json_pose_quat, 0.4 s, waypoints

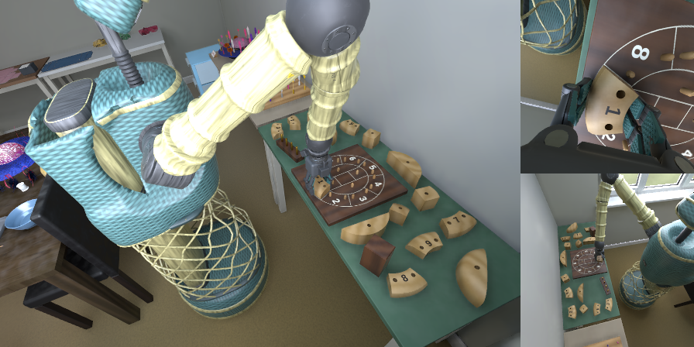R 525 -231 43, 1 0 -100, 100 0 1, 60. Base. Camera 197 -810 803, 14 69 -71, 93 -33 -15
{"arm": {"position": [0.525, -0.231, 0.043], "rotation": [0.003, 0.708, 0.706, 0.004], "gripper": 0.060}, "base": [0.000, 0.000, 0.000]}

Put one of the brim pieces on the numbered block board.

{"arm": {"position": [0.524, -0.231, 0.032], "rotation": [0.002, 0.708, 0.706, 0.001], "gripper": 0.052}}
